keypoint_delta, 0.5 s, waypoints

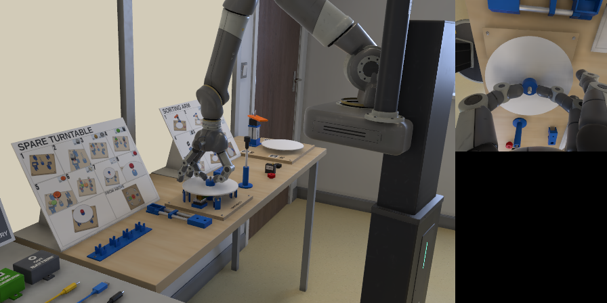R -45 475 1369, -1 100 0, -89 -1 46, 23, tips 0 -26 159, 30 95 176, 0 20 161, -30 96 176. Base. Camera 1356, 1 27 96, 100 -3 0

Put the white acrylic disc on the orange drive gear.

R499502500506499498498499502t500497500i500501500m500503500r500500500 B500500501
